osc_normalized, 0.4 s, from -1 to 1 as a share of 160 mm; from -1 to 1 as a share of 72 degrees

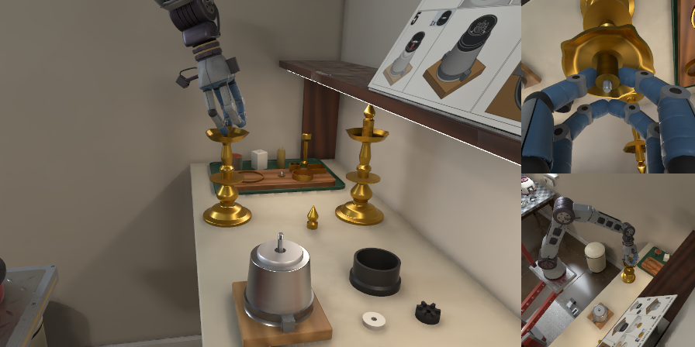R 645 -449 224, -14 -31 -94, 92 -39 -1, 17, tips 19 -17 146, 18 17 146, -18 5 142, -18 -6 142. Base. Camera -249 -338 426, 93 -18 -33, -19 -98 2

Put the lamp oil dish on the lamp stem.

[0.001, -0.001, -0.002, 0.000, 0.000, 0.000, 0.68, 0.000, -0.069, 0.015, 0.000, 0.096, 0.034, 0.000, 0.052, 0.023, 0.000, -0.058, 0.024, 0.000, 0.000, 0.000]
